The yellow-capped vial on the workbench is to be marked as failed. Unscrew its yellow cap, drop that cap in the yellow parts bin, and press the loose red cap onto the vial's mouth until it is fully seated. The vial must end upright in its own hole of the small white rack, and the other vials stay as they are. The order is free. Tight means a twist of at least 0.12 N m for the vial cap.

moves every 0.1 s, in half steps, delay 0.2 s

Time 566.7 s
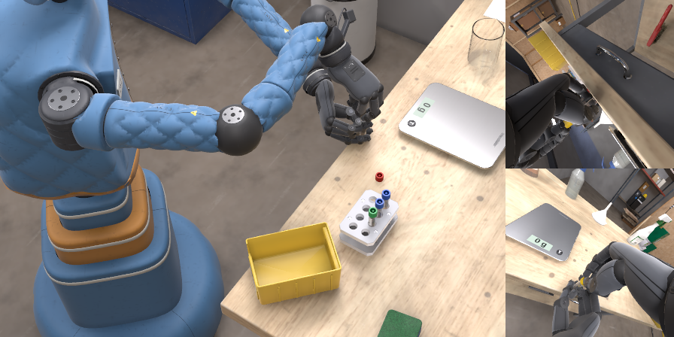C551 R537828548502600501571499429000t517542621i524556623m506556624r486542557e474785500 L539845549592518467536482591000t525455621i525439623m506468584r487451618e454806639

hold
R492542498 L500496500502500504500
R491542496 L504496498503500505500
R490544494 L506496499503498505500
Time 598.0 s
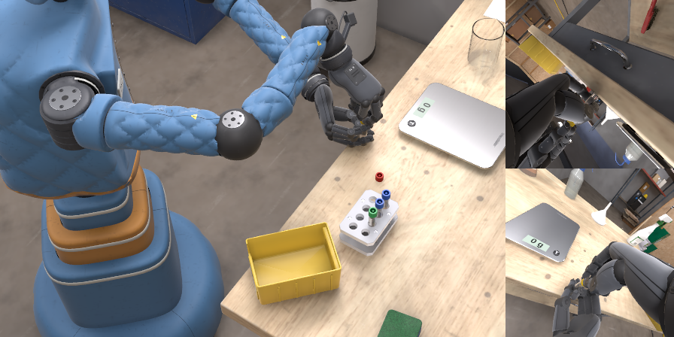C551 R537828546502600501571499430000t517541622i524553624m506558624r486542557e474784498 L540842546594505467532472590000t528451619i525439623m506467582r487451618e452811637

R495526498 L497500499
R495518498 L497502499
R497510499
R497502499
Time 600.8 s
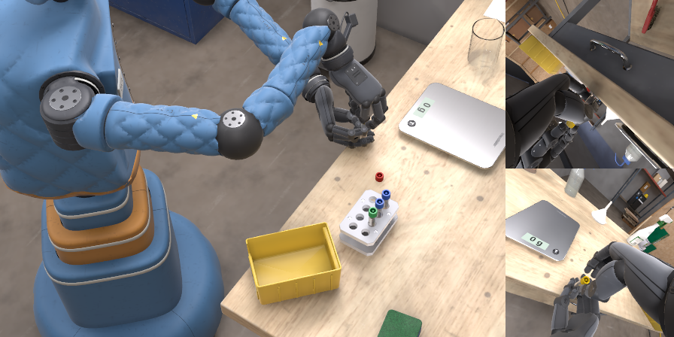C551 R537828546500600500571500430025t517526624i525567624m506567624r487540566e474785499 L540843546594505467533472590000t527450619i525440623m506467582r487452617e452812637

L496500502504500498500
R496498500 L496500502504500495500
L496498500506500494500
R496498500
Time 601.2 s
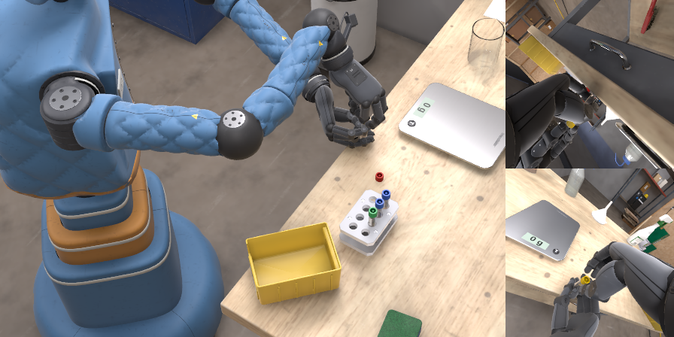C551 R537828546500600500571500430025t517526624i525567624m506567624r487540566e474785499 L540843546594505467533471590000t527450619i525440623m506467582r487452617e452811637

L496498500504500498500
hold
R497496499 L496498502
hold
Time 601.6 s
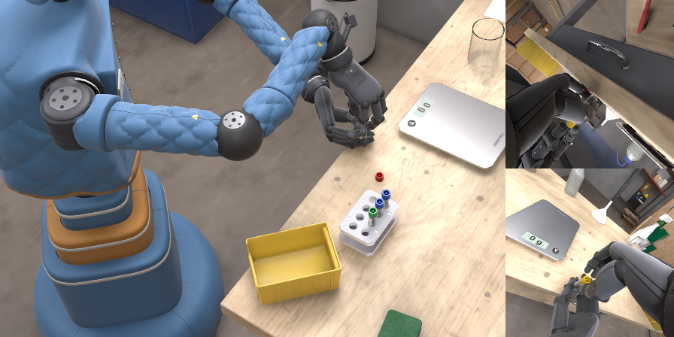C551 R537828545500600500571500430025t517526624i525567624m506567624r487540566e474785498 L540843546595503468532467589000t527450619i525440623m506467582r487452617e452810637

hold
hold
R497498504t500506499i500496500m500496500
Rt500506499
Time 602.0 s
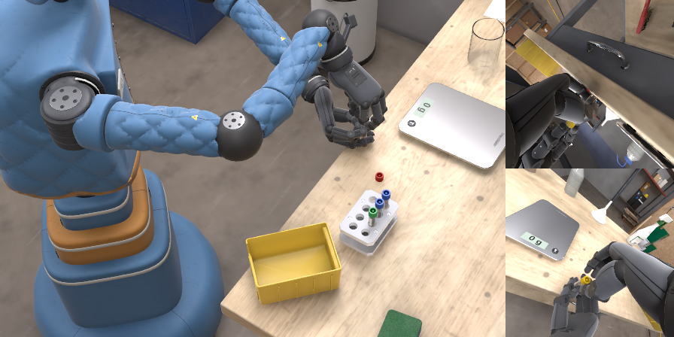C551 R537828545500600500571500430025t517526624i525567624m506567624r487540566e474785498 L540843546595503467532467589000t527450619i525440623m506467582r487452617e452810637

Rt500505500i500496500m500496500
Rt500503500i500496500m500496500
Rt500503500i500496500m500496500
Rt500504500i500496500m500496500
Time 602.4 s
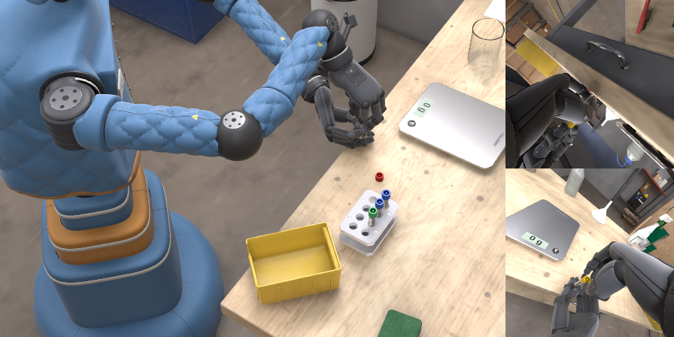C551 R537829545500600500571500430015t517532623i525562624m506563624r487540566e474785498 L540843546594503467532467589000t527450619i525440623m506467582r487452617e452810637

Ri500501500m500495500
Rt500500499i500499500m500499500
Rt500504499i500497499m500499499r500500499
Rt501505498i500496499r500500497
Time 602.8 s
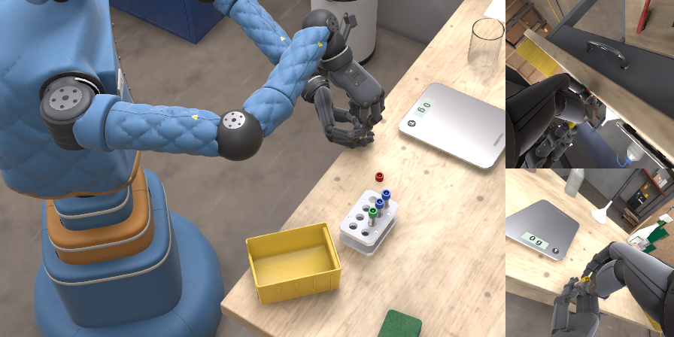C551 R537828545500600500571500430010t517534624i525560625m506559625r487540566e474785498 L540843546594503467532467589000t527450619i525440623m506467582r487452617e452810637

Rm500498499
Rt501505499m500497499r500500497
Ri500497499r500500497
Rr500500497
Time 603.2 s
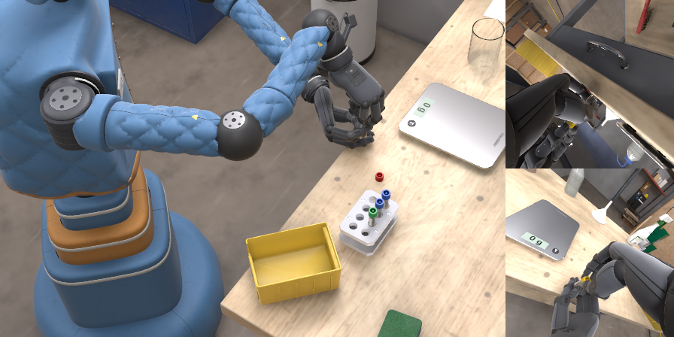C551 R537828545500600500571500430009t517535623i525560624m506559624r487540564e474785498 L540843546594503467532467589000t527450619i525440623m506467582r487452617e452810637

Rr500500497
hold
hold
Rt500504499r500501499
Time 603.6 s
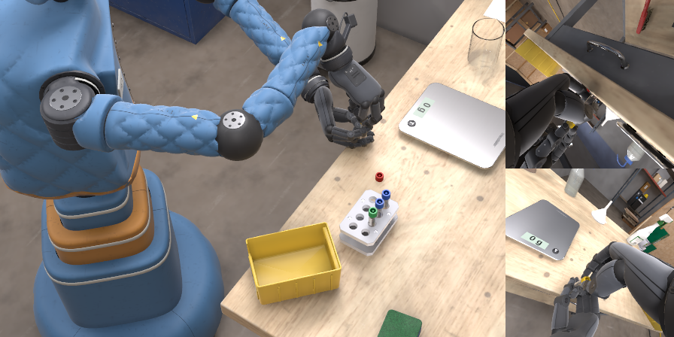C551 R537828545500600500571500430008t517535623i525560624m506559624r487540560e474785498 L540843546594503467532467589000t527450619i525440623m506467582r487452617e452810637

hold
hold
Rr500501499
hold
hold
R496496502
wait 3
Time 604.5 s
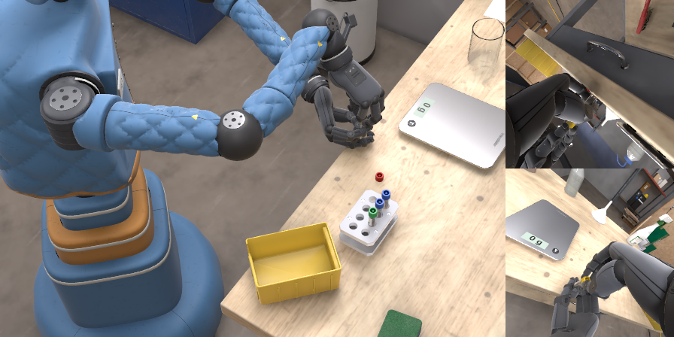C551 R537828545500600500571500430008t517535623i525560624m506559624r487542558e474785498 L540843546594503467532467589000t527450619i525440623m506467582r487452617e452810637

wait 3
Rt501505499i500496499m500497499r500500501
R496498502
R496500502
Rr500500501
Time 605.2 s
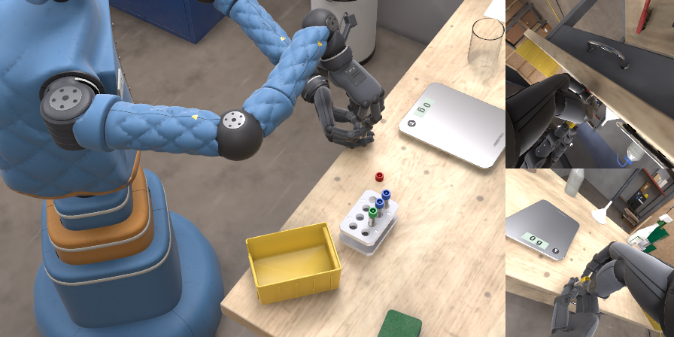C551 R537828546500600500571500430008t517535623i525559624m506559624r487542558e474785498 L540843546594503467532467589000t527450619i525440623m506467582r487452617e452810637

R497502499
R497504499r500500501
R496504500
R496504502r500499501
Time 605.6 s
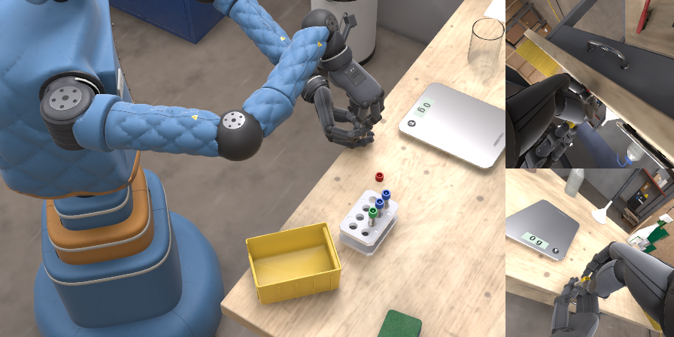C551 R537828545501600500571500430008t517535623i525559624m506559624r487542560e474785498 L540843546594503467532467589000t527450619i525440623m506467582r487452617e452810637

R496506502r500499501
R496506500
R496506500
Rt501506498m500496498
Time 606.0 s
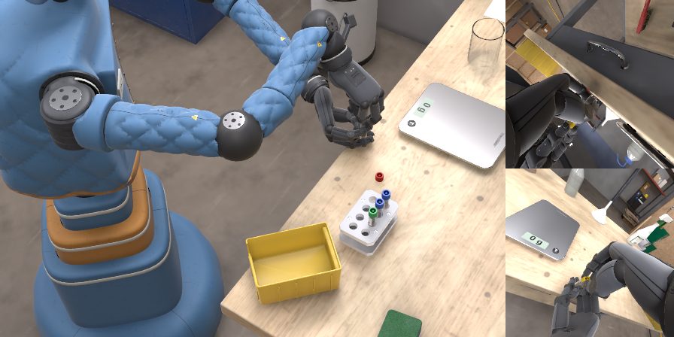C551 R537829546501600500571499430008t517535623i525559624m506559624r487541561e474785498 L540843546594503467532467589000t527450619i525440623m506467582r487452617e452810637

Rt501507498i500495499
Rt501509497r500501499
hold
R498502501t501510497i499494498m500495498r500501498
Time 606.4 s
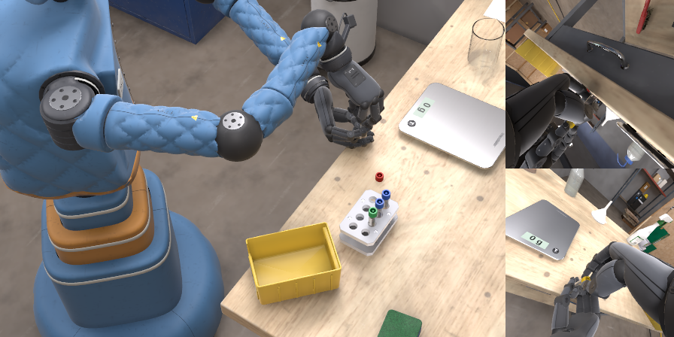C551 R537829545501600500571499430008t517535623i525559625m506558624r487541561e474785498 L540843546594503467532467589000t527450619i525440623m506467582r487452617e452810637

R498498501
R498496501t501510497i499493498m500494498r500501498
R498494501t501506498i500495498m500496498
R496494502t501504499i500497499m500497499r500499500e500492504
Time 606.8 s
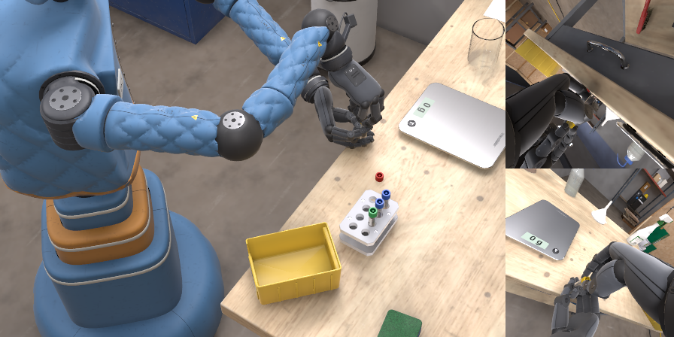C551 R537828546500600500571500430007t517536623i525559625m506558624r487542559e474785498 L540843546594503467532467589000t527450619i525440623m506467582r487452617e452810637

R496494502r500499501
hold
Rt500503499
Rt500504499i500498500r500501499
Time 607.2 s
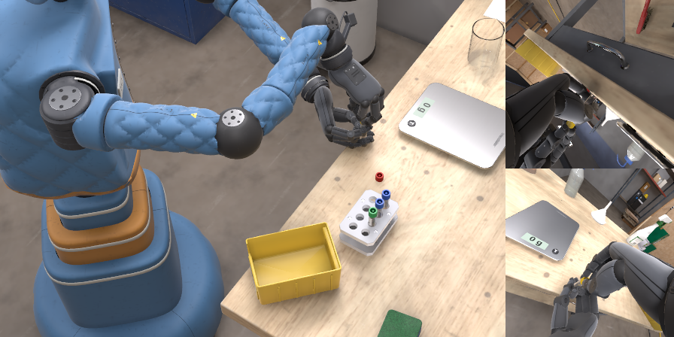C551 R537828545500600500571500430003t517538622i524557624m506557624r487542558e474784498 L540843546594503467532467589000t527450619i525440623m506467582r487452617e452810637

R496500502
R496502502r500501498
Rt500502499i500498499m500497498
Rt501503499
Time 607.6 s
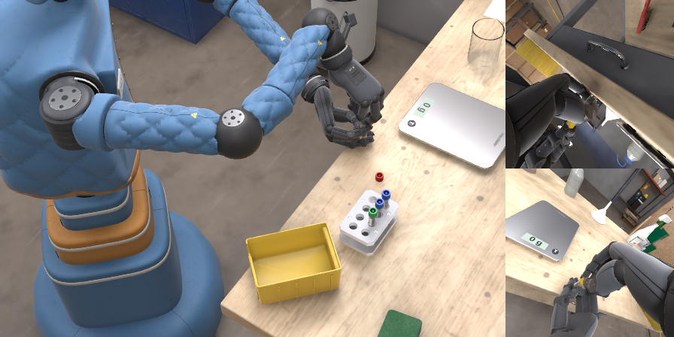C551 R537828545501600500571500430000t517541622i524556624m506557624r486543557e474784498 L540843546594503467532467589000t527450619i525440623m506467582r487452617e452810637

Rt501504498i500497498m500496498
Ri500497499
hold
Rt501506498i500496499m500495498
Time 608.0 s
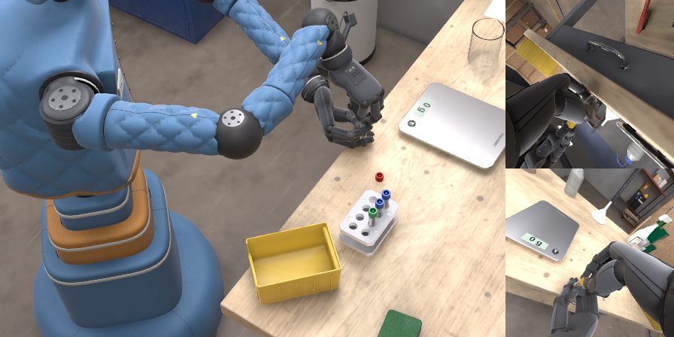C551 R537828545501600500571500430000t517541621i524556623m506557624r486543556e474784498 L540843546594503467532467589000t527450619i525440623m506467582r487452617e452810637

R496504502t501510497i500495498m500493497
R496508502
R496510500t501511496
R496514500
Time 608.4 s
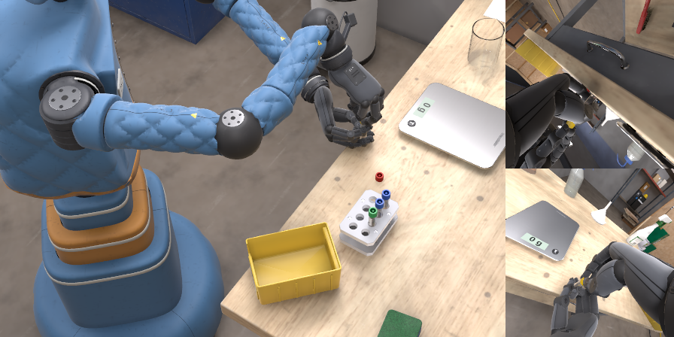C551 R537828545501600500571499430000t517541621i524555623m506557624r486543556e474784498 L540843546594503467532467589000t527450619i525440623m506467582r487452617e452810637

R496518500
R496522500
R496526500
R495530498
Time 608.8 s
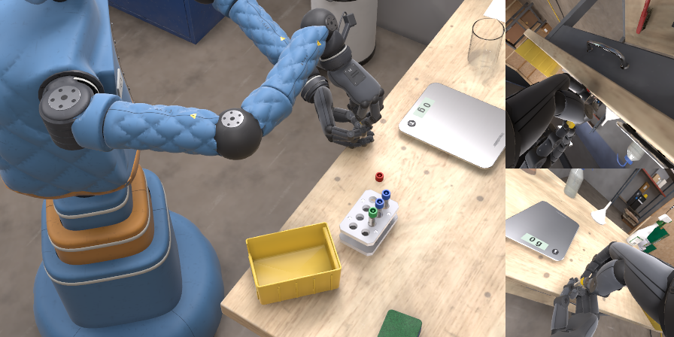C551 R537828545502600500571499430000t517541621i524555623m506557624r486543556e473784498 L540843546595503468532467589000t527450619i525440623m506467582r487452617e452810636

R493534499
R493538499
R495540498
R494542497
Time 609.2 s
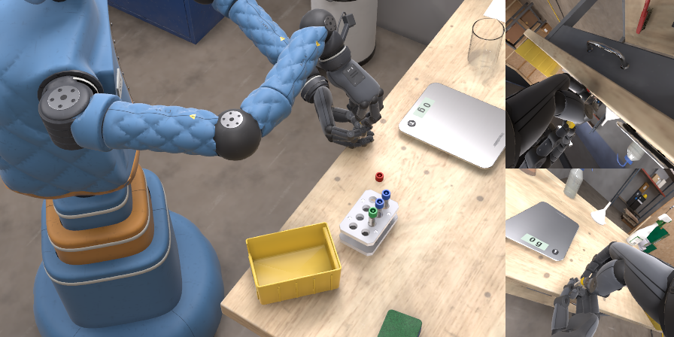C551 R537828546502600500571499430000t517542621i524556623m506557624r486543556e473784498 L540843546595503468532467589000t527450619i525440623m506467582r487452617e452810636

hold
R495544498
hold
hold
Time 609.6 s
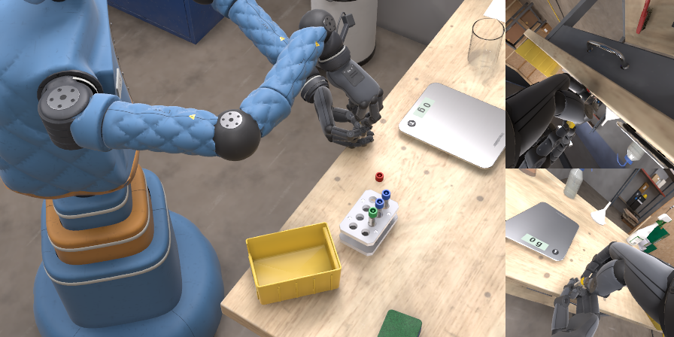C551 R537828546503600501571499430000t517542621i524556623m506557624r486543556e473785498 L540843546595503468532467589000t527450619i525440623m506467582r487452617e452811636

Rt502513494i499492497m500491496
Rt503521490i499488495m500487494
Rt503522489
Ri499488495
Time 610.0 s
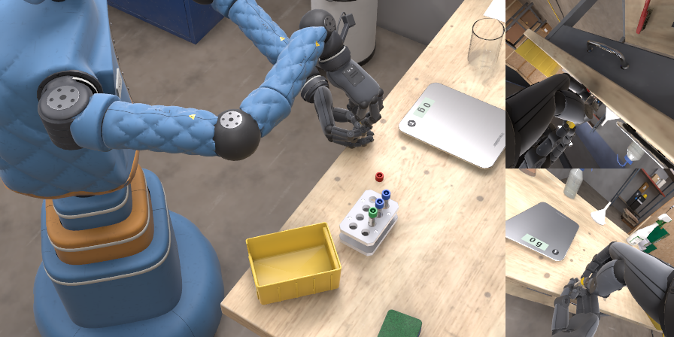C551 R537828546503600501571499430000t517541621i524556623m506557624r486543556e473785498 L540843546595503468532467589000t527450619i525440623m506467582r487452617e452811636

Rt504523489m500487493
hold
hold
R492544498498484505500
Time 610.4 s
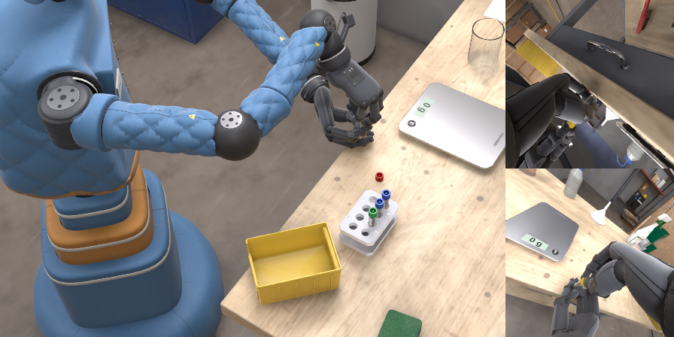C551 R537828546503600501571498430000t517542621i524556623m506557623r486543556e473785498 L540843546595503468532467589000t527450619i525440623m506467582r487452617e452810636

R492544498498466505500
R493546495498460505500
R493548495498462505500
R494548497497476506500
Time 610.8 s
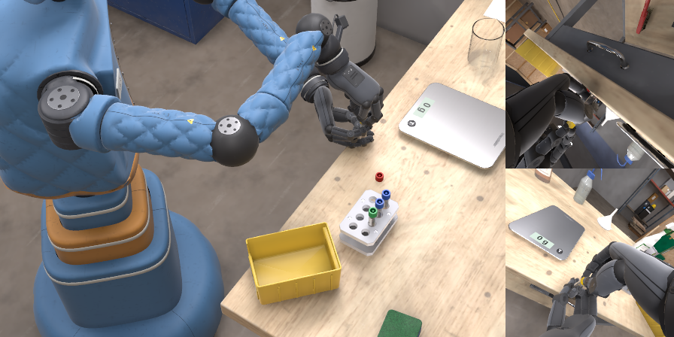C551 R537828545503600501583498444000t519542621i524556623m506556623r486543556e472785492 L540843546595503468532467589000t527450619i525440623m506467582r487452617e452811636

R494548497497490506500
hold
hold
R493548495497488506500
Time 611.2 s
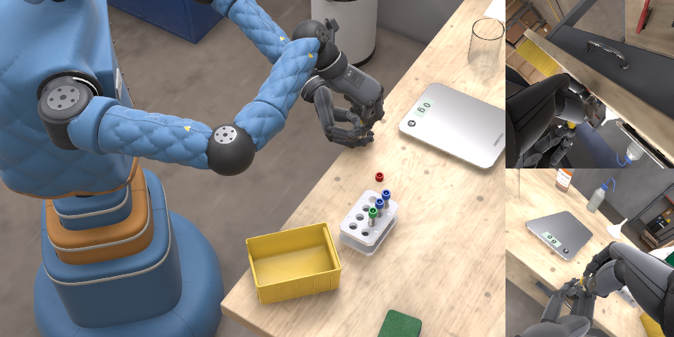C551 R537828546503600502588498453000t520542621i524556623m506556623r486543556e471785490 L540843546595503468532467589000t527450619i525439623m506467582r487452617e452811636

R493550495496476505500e494514481
R492550493496472505500
R492552493495472507500
R493552490495472507500
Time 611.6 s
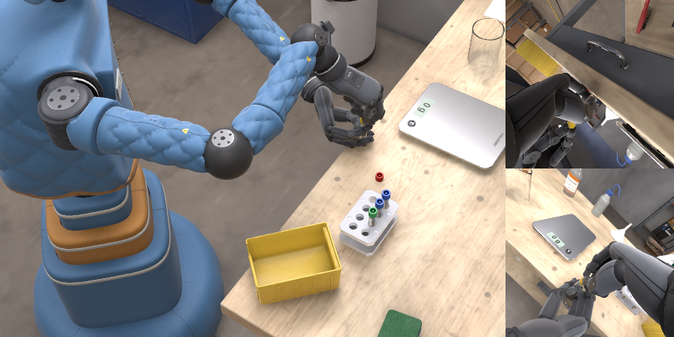C551 R537828545504600502594497465000t521542621i524556623m506555623r486543556e470785486 L540843546595503468531467589000t527450619i525440623m506467582r487452617e452811636

R493554490495474507500
R492554493495482507500
R492554493m500496498
hold
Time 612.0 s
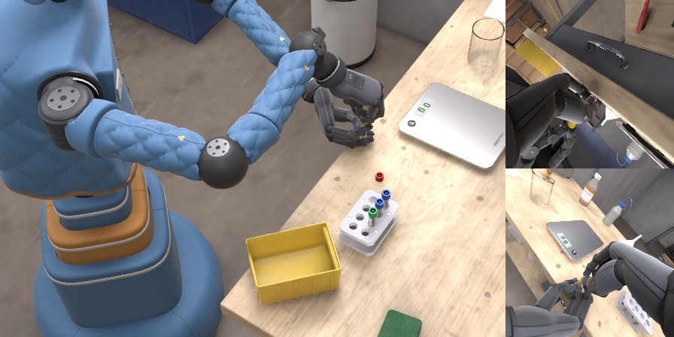C551 R537828545504600502598497480000t522542621i524557624m506546618r486543556e468785483 L540843546595503468531467589000t527450619i525440623m506467582r487452617e452811636

Rm500501501
R493554492495498507500
R493554492495488507500
R493554490495478507500
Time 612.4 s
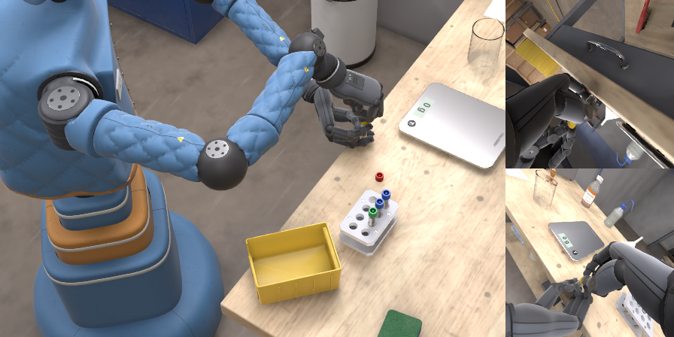C551 R537828545504600502598497482000t522543621i524557624m506545618r486543556e468786482 L540843546595503468531467589000t527450619i525440623m506467582r487452617e452811636

R493554490493472508500
R493554490493474508500
R493554490495484507500
hold
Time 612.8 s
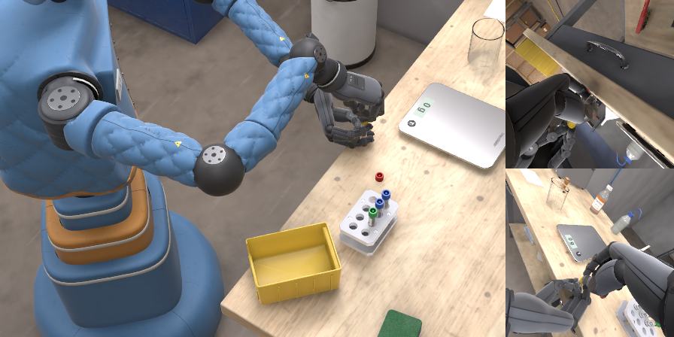C551 R537828545504600502600496499000t521543621i524558624m506546618r486543556e466786479 L540843546595503468531467589000t527450619i525440623m506467582r487452617e452811636

hold
R493556490493488508500
R493556490493478508500
R493556490493482508500
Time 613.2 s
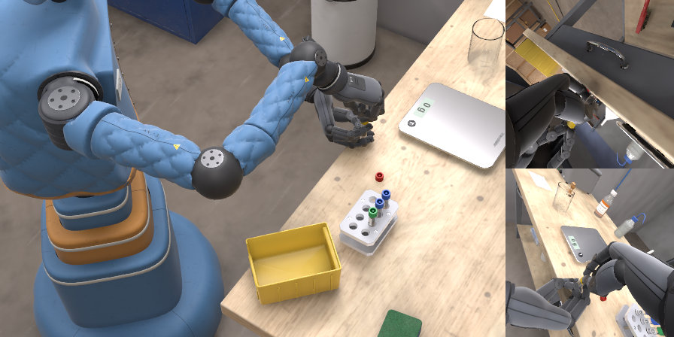C551 R536828545504600503600496505000t521543621i525558624m506546618r486543556e465787477 L540843546595503468531467589000t527450619i525440623m506467582r487452618e452810636

hold
hold
R492558489493484508500e497512495
R493558488493468508500
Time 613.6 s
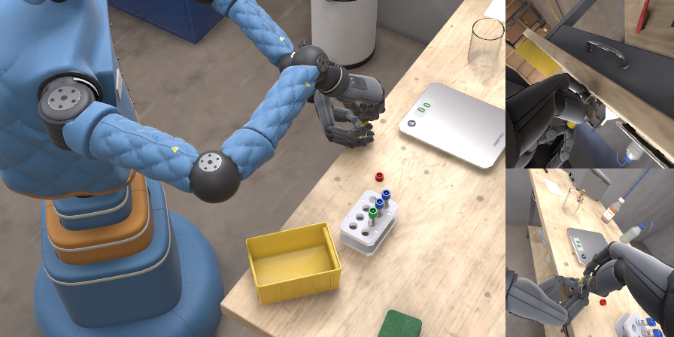C551 R536828545504600503599496513000t520544620i525558624m506546618r486543556e465787476 L540843546595503468531467589000t527450619i525440623m506467582r487452617e452811636

R493558488493462508500
R493558488492462507500
R493558488492462507500
R493560488492464507500
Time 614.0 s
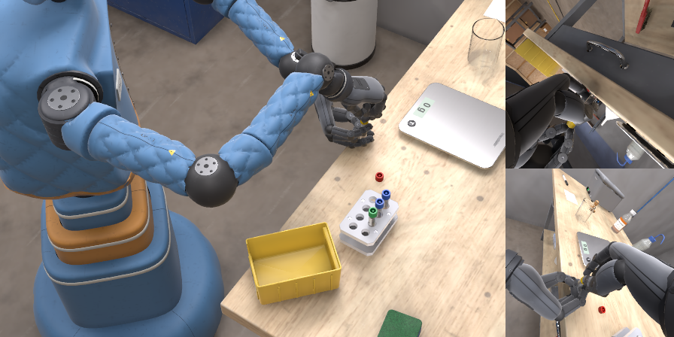C551 R536828545504600503592495539000t520544620i525558624m506546618r486543556e463787473 L540843546595503468531467589000t527450619i525440623m506467582r487452617e452811636

R494560489492478507500
hold
R493560490491498509500
hold
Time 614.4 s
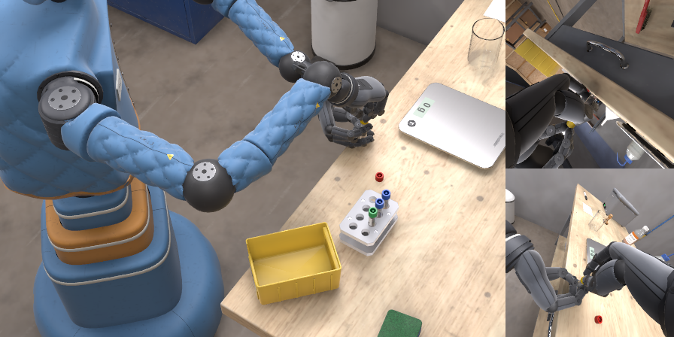C551 R536828545504600504584495554000t520544620i525558624m506546618r486543556e462788472 L540843546595503468531467589000t527450619i525440623m506467582r487452617e452811636

hold
R494560489492484507500
R493558488490468507500
R493558488490462507500
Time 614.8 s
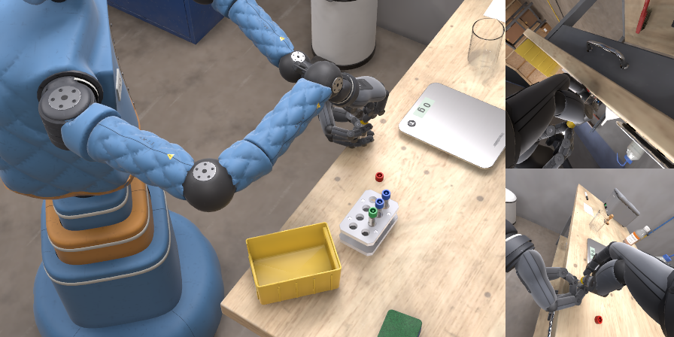C551 R536828545504600504581495558000t520544620i525558624m506546618r486543556e462788472 L540843546595503468531467589000t527450619i525439623m506467582r487452617e452811636

R494558489489460506500
R494558489491460505500
R494558489492464507500
R493558490490478507500
